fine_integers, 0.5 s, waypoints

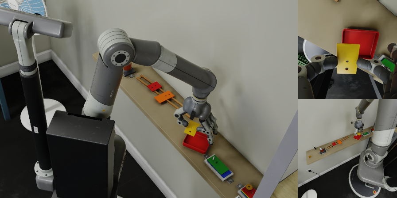R 259 -363 974, 0 0 -100, -25 -97 0, 37, tips 0 -31 158, 30 94 176, 0 29 160, -30 95 176. Base. Camera -862 -267 2268, 69 6 -72, 17 -98 8
25903,-36286,97372,-31153,3978,-31,3654,0,-3102,15822,3034,9446,17618,0,2882,16029,-3034,9479,17589,0,0,0

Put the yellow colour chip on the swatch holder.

22663,-40168,97256,-27980,14455,42,2207,0,-2358,15475,3034,9529,17603,0,1637,15551,-3034,9523,17576,3,0,2
